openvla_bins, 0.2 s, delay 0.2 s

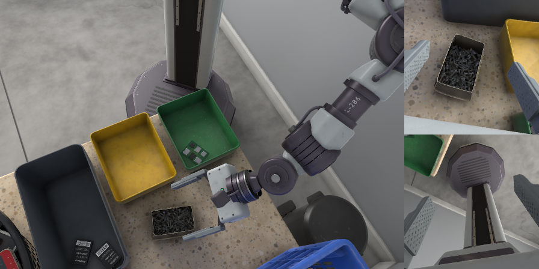R -165 -291 533, -8 41 91, -95 -31 6, 104. L -40 167 660, -83 41 38, -26 -89 38, 104. Camera 774, 8 -41 -91

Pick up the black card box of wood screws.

128 128 128 128 128 128 255 121 137 141 128 131 134 245
